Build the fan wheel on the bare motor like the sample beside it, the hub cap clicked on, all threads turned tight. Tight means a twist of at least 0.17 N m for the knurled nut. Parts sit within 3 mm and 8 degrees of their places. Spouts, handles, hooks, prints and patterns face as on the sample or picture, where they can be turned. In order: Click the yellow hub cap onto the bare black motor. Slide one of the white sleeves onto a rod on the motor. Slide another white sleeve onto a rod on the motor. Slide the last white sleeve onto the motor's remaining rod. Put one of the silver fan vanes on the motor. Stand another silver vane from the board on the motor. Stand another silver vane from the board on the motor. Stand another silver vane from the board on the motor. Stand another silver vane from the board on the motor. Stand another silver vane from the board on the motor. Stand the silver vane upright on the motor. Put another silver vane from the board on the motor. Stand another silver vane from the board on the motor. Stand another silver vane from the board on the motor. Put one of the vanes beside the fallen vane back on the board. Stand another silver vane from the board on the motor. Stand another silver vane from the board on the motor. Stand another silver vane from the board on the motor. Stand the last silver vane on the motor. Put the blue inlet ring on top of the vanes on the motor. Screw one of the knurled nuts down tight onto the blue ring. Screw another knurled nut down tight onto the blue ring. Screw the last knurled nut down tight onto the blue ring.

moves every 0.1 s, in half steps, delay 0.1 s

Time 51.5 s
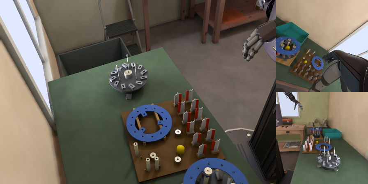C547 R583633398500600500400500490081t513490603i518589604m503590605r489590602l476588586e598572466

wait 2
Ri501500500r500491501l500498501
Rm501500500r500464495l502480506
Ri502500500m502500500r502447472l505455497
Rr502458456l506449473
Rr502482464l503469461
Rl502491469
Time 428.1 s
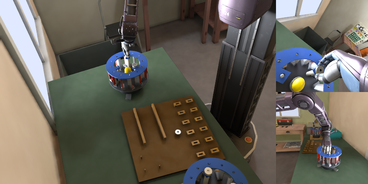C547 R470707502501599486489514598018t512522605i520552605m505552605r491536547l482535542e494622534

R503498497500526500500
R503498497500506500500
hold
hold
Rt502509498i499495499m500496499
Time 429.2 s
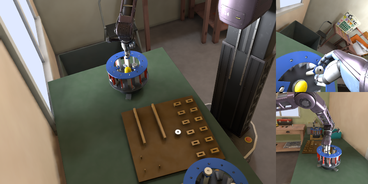C547 R470706502502599486488514598031t512517605i521560605m505560605r491536547l482535543e495620534

R499492501500396500500i499505500m500505500r500499504l501497504e506476535
R501494499500386500500i499500500r500499506l501499505e506486552
R502494496500386500500e505514575
R502496496500386500500r501499503e509542599
R500494497500386500500r500500501l500500502e517558611
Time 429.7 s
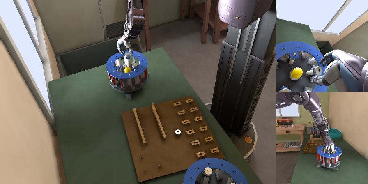C547 R470705501513599494411514543039t512513605i520564605m505565605r491534554l482533549e496621550

R500494497499386501500r500500501e526562608
R500494497499386501500r500500501e532556597
R502496496499386501500t500501500e531544576
R502498496500388500500
R502498496500392500500
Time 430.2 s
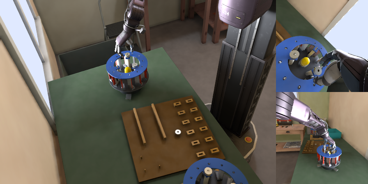C547 R470704501512599508417514446038t512514605i520564605m505565605r492534555l482533550e502633571

R502498496499398501500
R503500497499404501500
R503500497500406500500
R506500497500404500500
R506500497500398500500
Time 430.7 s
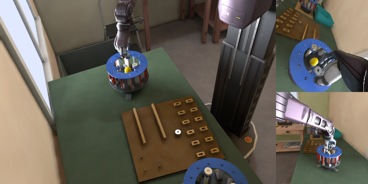C547 R470704501502599514488514402038t512514605i520564605m505565605r492534555l482533550e502633570

R507500499500388500500
R509500497500382500500
R507502499500382500500
R506504500500382500500e476506429
R507506502500382500500e476490420
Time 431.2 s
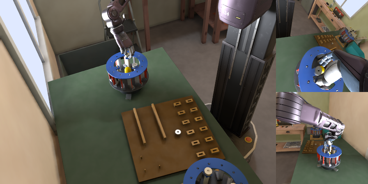C547 R470704501489599509577514438038t512514605i520564605m505565605r492534555l482533550e496637556

R506504500500386500500
R504504502500388500500e486456411
R501504504501386501500e494432401
R497500506500390503500e499438409
R498500504500404500500e504464441
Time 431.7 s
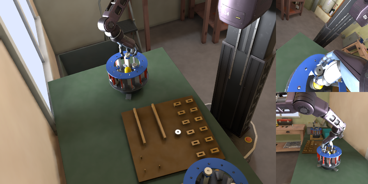C547 R470706501487599495593514533038t512514605i520564605m505565605r492534555l482533550e494625533

R503502503500424500500
R503502503500456500500
hold
R501500499501498501500
hold
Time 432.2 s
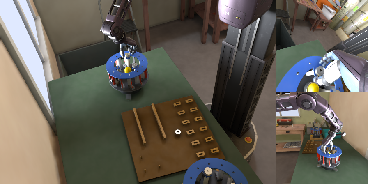C547 R470706502490599491576514563038t512514605i520564605m505565605r492534555l482533550e494623529

hold
Rt500506500i500495500m500495500
hold
Rt500506500i500495500m500495500
Rt500505499i500496500m500495500
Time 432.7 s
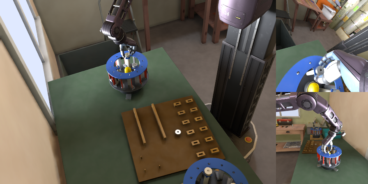C547 R470706501489599491576514563028t512519605i520560605m505560605r492534555l482533550e494623529

Rt500505499i500496500m500495500
Rt500505500i500496500m500495500
Rt500499500i500496500m500495500
Rt500499500i500499500m500499500
Rt501506498i500498499m500498498r500500499l500500499
Rt501513497i499496499m500496498r500500497l501500498
Rt502516495i499494498m500493497
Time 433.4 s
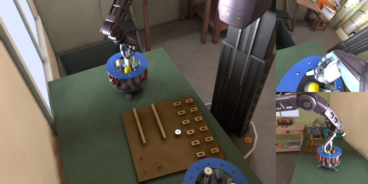C547 R470706501489599491576514563020t513523604i520555605m505555605r492534555l482533550e494623529

Rt501514496l501500498
Ri499493498m500492497r500500498l501500498
Rr500500498
R504498499499514501500r500500498l500500498
R504498499499540501500t501514496m500493498r500500498l500500498e498504510
R504498499500570500500
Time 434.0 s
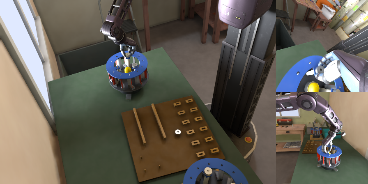C547 R470707501488599492580514558018t513524604i520554605m505555605r492534551l483533546e494624530

R504498496500596500500r500500498l500501498e496530548
R504498496500610500500e498540574
R503498497497616500500
R503498497500616500500r500501499l500501499e510528585
R502498496500614500500
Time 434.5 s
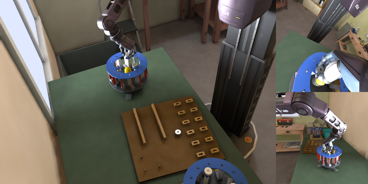C547 R470707501487599504595514473018t512524604i520554605m505555605r492534549l482534544e494631547

R500498497500616500500e521520588
R500498497500616500500
R499498499500614500500r499501499
R499498499500612500500e526500564
R499498499499608501500
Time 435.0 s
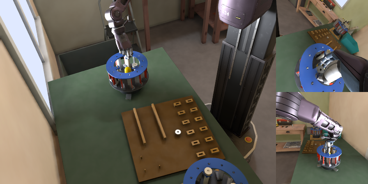C547 R470706501496599514526515404018t513524604i520555605m505555605r492535547l482535543e500633566

R499498499499600501500
R499498499499592499500e512502524
R499500499499592499500
R500500500500594500500
R499498501501600501500
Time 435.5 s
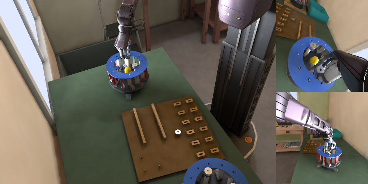C547 R470707501508599511444514418018t512524604i520555605m505555605r491535547l482535543e503633572

R499498501500610500500
R499498501500614500500
R500498503500618500500
R500500503500616500500
R501500501500616500500
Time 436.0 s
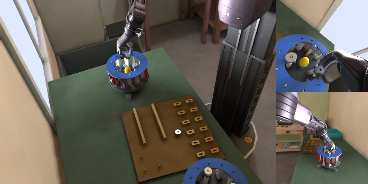C547 R470707501514599499401514502018t513524604i520555605m505554605r491535547l482535543e498635562

R504500502501616499500
R503500503501616499500e477432398
R503498503503618500500e485428395
R504498504501616501500e493456415
R506498503501606501500e499476435
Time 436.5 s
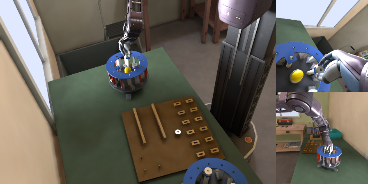C547 R470707501507599488452514586018t512524604i520554605m505554605r491535547l482535543e494623539

R504498502500590500500e500490453
R504498502500562500500
R504498502500530500500e500498486
hold
R503498500500500500500
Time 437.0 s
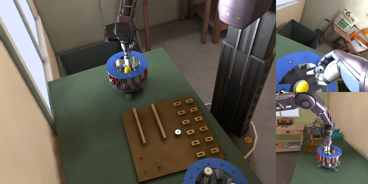C547 R470707501499599486507514599018t512524604i520554605m505554605r491535547l482535543e494621532

Rt503515496i499495499r500501500
Rt503512497i499496499m500495498
R504496502t501505499i500498499m500498499
Rt500499500i500501500m500501500r500499500
Rt499497500i500503500m500503500
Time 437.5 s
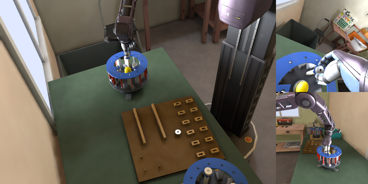C547 R470707502499599486507514599020t512522605i520555605m505555605r491536547l482535543e494621532

R503494500500498500500t500496500i500505500m500505500
R501494501500476500500t500491500i500509500m500509500r500500502l500499502
R501496501500446500500t501493500r500499503l500499504
R500496503500416500500t501496500
R500494500499396501500r500499505e505480534
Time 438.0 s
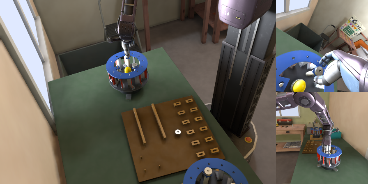C547 R470706502504599487472514595038t512514605i520564605m505564605r492534550l482533546e495619535

R499494499499388501500l500500501
R502494496500386500500r500500504l500500501e507506574
R502494496500386500500l500500501e509540599
R500494497500384500500l500500501e517556614
R500494497499384501500l500500501e526564608
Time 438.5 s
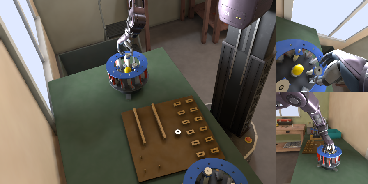C547 R470704501514599496404515525038t512514605i520564605m505565605r492534555l481534548e497624555

R502494496499386501500l501500501e531562595
R502496496500386500500l501499502e531544576
R502498496500386500500l500500501
R502498496499392501500l500500501
R502498496497398500500
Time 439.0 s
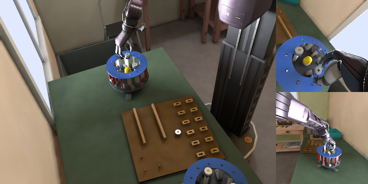C547 R470704501510599510428514432038t512514605i520564605m505565605r492534555l482533550e503632572

R503500497500404500500
R503500497499406501500
R504500496499404501500
R506498497500398500500
R507498499500390500500
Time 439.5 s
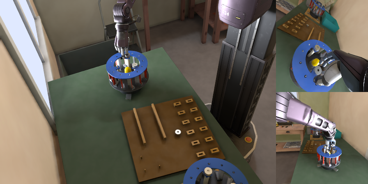C547 R470704501499599514505514401038t512514605i520564605m505565605r492534555l482533550e501634569

R509500497500384500500
R507504499500382500500
R506504500500382500500e475510427
R507506502500382500500
R507506502500382500500e478474416
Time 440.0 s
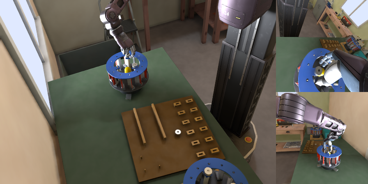C547 R470705501488599506588513455038t512514605i520564605m505565605r492534555l482533550e495637552

R504506502500384500500
R498500504500384503500e492424397
R498502504500388503500e500442414
R498500504501402501500e504464441
R501502504500424500500
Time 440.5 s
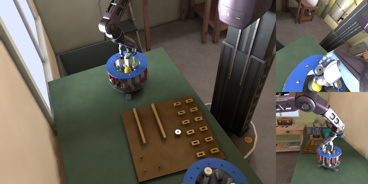C547 R470706501488599493586514548038t512514605i520564605m505565605r492534555l482533550e494624531

R501502504500456500500
hold
hold
R503498497
hold
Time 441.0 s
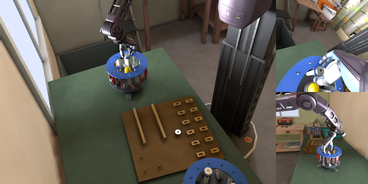C547 R470707502490599491575514564038t512514605i520564605m505565605r492534555l482533550e494623529

Rt500505500i500496500m500495500
hold
Rt500505500i500496500m500495500
Rt500505500i500496500m500495500
Rt500504500i500496500m500495500
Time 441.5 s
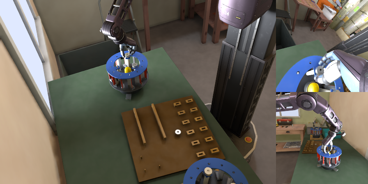C547 R470706501490599491575514564027t513520605i520559605m505559605r492534555l482533550e494623529

Rt500505500i500496500m500495500
Rt500505500i500496500m500495500
Rt500500499i500496501m501500500
Rt500499499i500496500m500500499
Rt500506499i499499500m500496499
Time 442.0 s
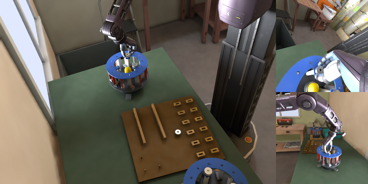C547 R470706502490599491576514564020t513522604i520554606m505555605r492534555l482533550e494623529

Rt501512498i499498499m500493498r500500498l500500498
Rt501514497i499497498l501500498
Ri499495498r500500497
Rm500493498l501500498
R503498500500514500500r500500498
R504500499500540500500r500500498l500500498e500504506
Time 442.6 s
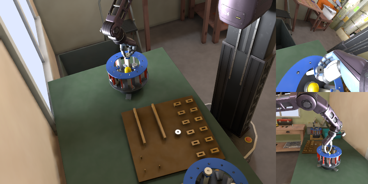C547 R470706501489599491578514562018t513524605i520555605m506555606r492534552l483533547e494624530

R504500499500570500500
R504500496500596500500t502513497m499493497r500500498l500500498e496530548
R503500497500610500500i499494499m499492497r500500498e498540574
R501498499500616500500t502515496i499494498r500500498l500501498e503534581
R501500499500616500500t502516495i499493498r500501498e511526587
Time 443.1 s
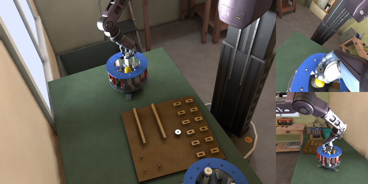C547 R470707501487599502598514484017t512524605i520555605m505554605r492534549l482534544e494630542

R503500497500614500500e514526587
R501500499500616500500l500501499e521522591
R501500499500616500500r500501499
R501498499499616501500
R500500500500612503500
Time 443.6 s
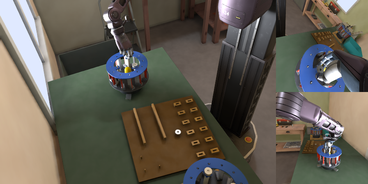C547 R470707501495599513536514408017t512525604i520555605m505554605r492535547l482535543e499633563

R500500500500606500500
R500500500500598500500e516498534
R501500499500592500500e515508530
R501500499500592500500
R500500500500592500500
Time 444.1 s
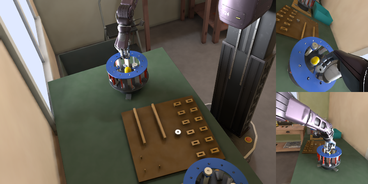C547 R470707501507599513452514414017t512525604i520555605m505554606r492535547l482535543e503633572

R500500500500596500500
R500500500500606500500
R499500501500614500500
R499498501499616501500
R501500501500616500500
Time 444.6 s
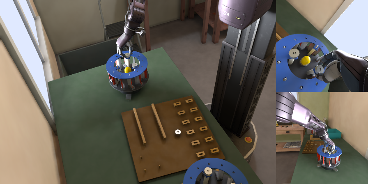C547 R470707502514599501402514488017t512525604i520555605m505553605r492535547l482535543e500634566

R501500501500616500500e472498433
R503500500501616499500
R501500501503616500500e477440400
R503498503503618500500e484436396
R503498503501618501500e493452412
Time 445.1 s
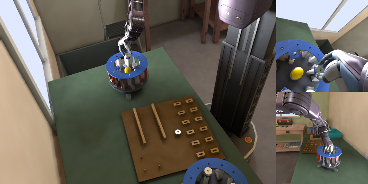C547 R470707502509599489440514579017t512524605i520555605m505553605r492535547l482535543e494626544

R503498503500610500500e497474431
R503498503500592500500t504516495i499493498r499501500e500486450
R501498501500568500500
R501498501500536500500e500498486
hold
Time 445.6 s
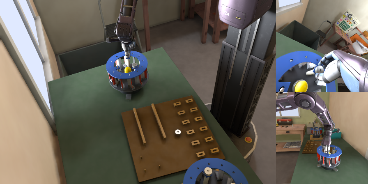C547 R470707501499599487505513599017t512524605i520554605m505553605r491536547l482535543e494622533

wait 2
R501498501t503510498i499496499m500496499
Rt500502500i500499500m500499500
R501496501t500498500i500502500m500502500
R501496501497496500500t500497500i500504500m500504500
R501496501499472501500t501493499i500508500m500509499r500499501l500500501
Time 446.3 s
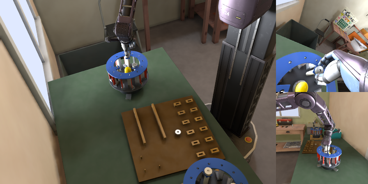C547 R470706502499599486505514599023t511521605i520556605m505555606r491536547l482535543e494622533

R500496503500444500500t501491499i500508500m500510499r500499504
R500494500500414500500t501494500m500507500r500499503l500498504e505478523
R500494500500394500500t500498500r500499505l501497504
R500492497500388500500r500499504l501499504
R502494496500384500500t500501500r500499504l501500503e507510577
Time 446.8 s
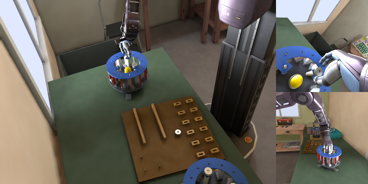C547 R469705502509599490435514575038t512513604i520564605m505564605r491534553l482533548e495617540

R502496496500384500500r500500502e511540603
R500494497499386499500e517562611
R500494497499386501500l500500501e526564605
R502494496499386501500e532556597
R502496496499386501500e530546571
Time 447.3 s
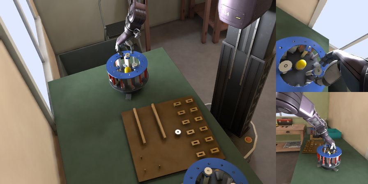C547 R470704501514599503403514482038t512514604i520564605m505565605r491534555l482533550e500630565

R500498497500386500500
R503500497500392500500
R503498497497400500500
R503498497497404500500
R503498497499406501500
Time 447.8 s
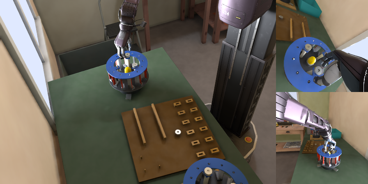C547 R470704501506599513458514410038t512514604i520564605m505565605r491534555l482533550e503633572

R504500496501404501500
R506500497500396500500
R506500497500386500500
R507502499500384500500
R508504500500384500500e474510436
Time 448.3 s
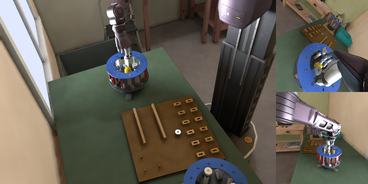C547 R470704501493599513548514413038t512514604i520564605m505565605r491534555l482533550e499636563

R507504502500384500500
R506504500500384500500e478490422
R506506500500382500500
R504504502500384500500
R501504504501384501500e494432398
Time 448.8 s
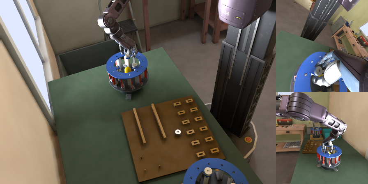C547 R471706501487599500599513497038t512514604i520564605m505565605r491534555l482533550e494632542

R497500506500388503500e500440414
R498500504501404501500e504468446
R500500503500428500500
R501502501500460500500
hold
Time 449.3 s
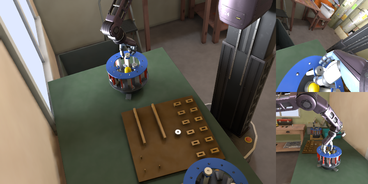C547 R470707502490599491575514565038t512514604i520564605m505565605r491534555l482533550e494623530

hold
R504498499
Rt500501500i500499500m500499500
Rt500505500i500495500m500495500
Rt500505500
Rt500505500i500496500m500495500
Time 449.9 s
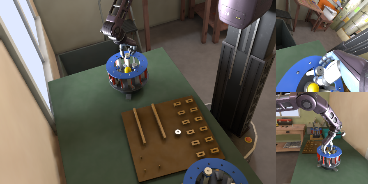C547 R470707502490599491575514565032t513517605i520561605m505562605r491534555l482533550e494623529

Rt500504500i500496500m500495500
Rt500504500i500496500m500495500
Rt500504500i500496500m500495500
Rt500505500i500496500m500495500
Rt500499500i500496500m500497500
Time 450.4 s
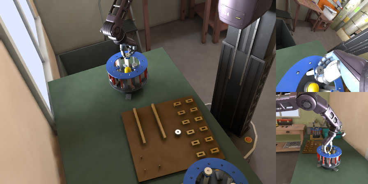C547 R470707502490599491575514565020t513522605i520555605m505554606r491534555l482533550e494623529

Rt500502499i499500500m500499499
Rt501509498i499498499m500496498l500500499
Rt501515496i499496498m500494497r500500497l500500498
Rt502517495i499493498m500493497l501500498
Rl501500498
Rm500492497r500500498l501501498
